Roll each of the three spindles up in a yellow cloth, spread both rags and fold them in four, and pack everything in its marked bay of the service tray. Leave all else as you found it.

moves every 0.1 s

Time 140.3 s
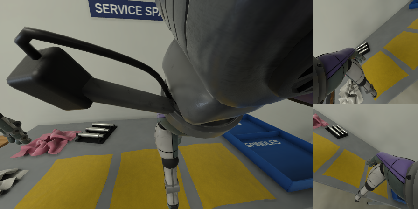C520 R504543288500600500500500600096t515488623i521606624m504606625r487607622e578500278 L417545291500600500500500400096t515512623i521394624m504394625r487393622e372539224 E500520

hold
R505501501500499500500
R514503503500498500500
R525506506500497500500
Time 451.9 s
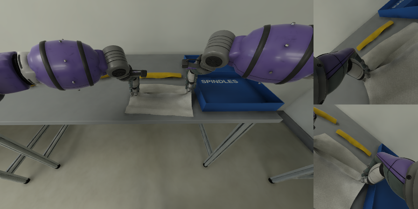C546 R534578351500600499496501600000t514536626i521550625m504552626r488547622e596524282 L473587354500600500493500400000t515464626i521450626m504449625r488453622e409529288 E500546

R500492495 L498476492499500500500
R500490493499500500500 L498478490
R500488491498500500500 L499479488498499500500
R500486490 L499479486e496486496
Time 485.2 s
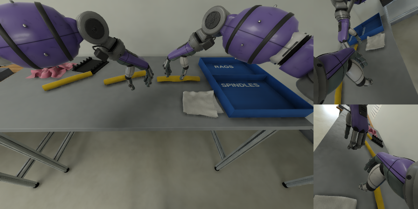C546 R518568358501600500409501542046t515516625i521578625m504577625r487577622e585529291 L482568340499600500409499458046t515483625i521422625m504423625r487422622e405522283 E500546

B509530500
B509532500
B510533500
B511534500
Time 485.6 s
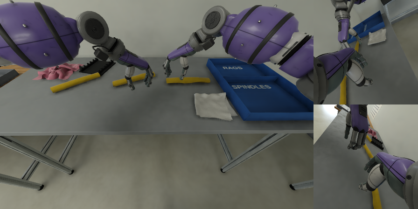C546 R518568358501600500409501542046t515516625i521578625m504577625r487577622e585529291 L482568340499600500409499458046t515484625i521422625m504423625r487422622e406522283 E500546

B511535500
B511536500
B512538501
B512539501
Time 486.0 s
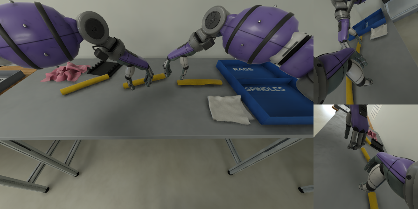C546 R518568358501600500409501542046t515516625i521578625m504577625r487577622e585529291 L482568340499600500409499458046t515483625i521422625m504423625r487422622e406523283 E500546

B512539500
B512540500
B512540500
B513541500
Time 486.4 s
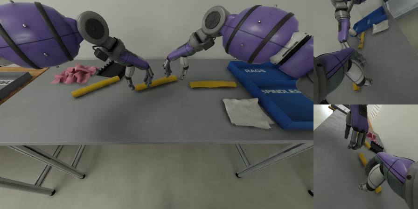C546 R518568358501600500409501542046t515516625i521578625m504577625r487577622e585528291 L482568340499600500409499458046t515483625i521422625m504423625r487422622e406522283 E500546

R500500500 B513541500
B513542500
B513542501
B513542501
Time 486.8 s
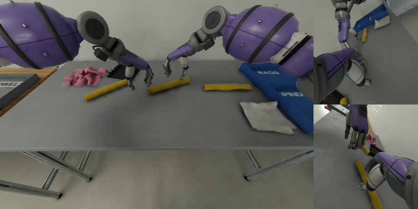C546 R518568358501600500409501542046t515516625i521578625m504577625r487577622e583528291 L482568340499600500409499458046t515483625i521422625m504423625r487422622e404522284 E500546

B513542500
B513542500
B513542500
B513541500
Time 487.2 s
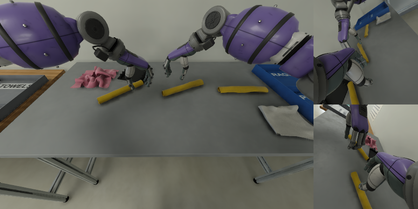C546 R518568358501600500409501542046t515516625i521578625m504577625r487577622e583528291 L482568340499600500409499458046t515483625i521422625m504423625r487422622e404522284 E500546

B513541500
B513541500
B512541501
B512541501
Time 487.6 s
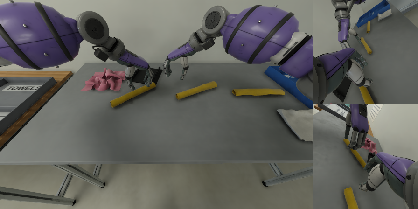C546 R518568358501600500409501542046t515516625i521578625m504577625r487577622e585528290 L482568340499600500409499458046t515483625i521422625m504423625r487422622e406522283 E500546

B512540500
B512538500
B512537500
B511537500
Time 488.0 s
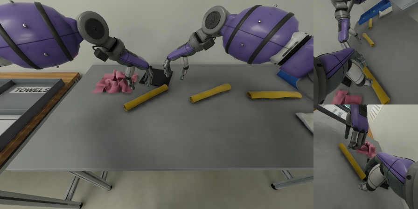C546 R518568358501600500409501542046t515516625i521578625m504577625r487577622e583528291 L482568340499600500409499458046t515483625i521422625m504423625r487422622e404522284 E500546

B511536500
B511535500
B511533500
B510532500
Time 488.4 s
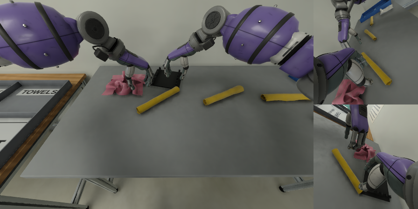C546 R518568358501600500409501542046t515516625i521578625m504577625r487577622e585528290 L482568340499600500409499458046t515483625i521422625m504423625r487422622e405522283 E500546

B509531501
B509530501
B509529500
B508527500
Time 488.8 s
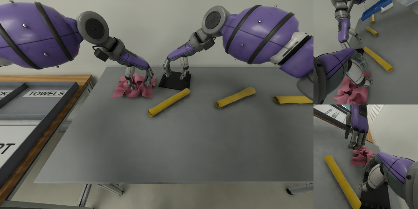C546 R518568358501600500409501542046t515516625i521578625m504577625r487577622e583528291 L482568340499600500409499458046t515483625i521422625m504423625r487422622e404522284 E500546

B508525500
B507523500
B507521500
B506520500
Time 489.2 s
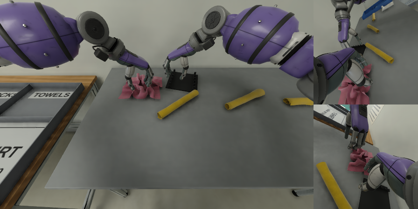C546 R518568358501600500409501542046t515516625i521578625m504577625r487577622e584528291 L482568340499600500409499458046t515483625i521422625m504423625r487422622e405522284 E500546

B506519500
B505517500
B504515500
B504513500
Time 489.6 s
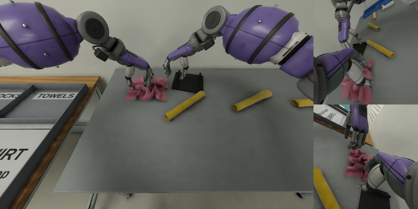C546 R518568358501600500409501542046t515516625i521578625m504577625r487577622e584528291 L482568340499600500409499458046t515483625i521422625m504423625r487422622e405522284 E500546

B504511500
B503508500
B502507500
B501505500
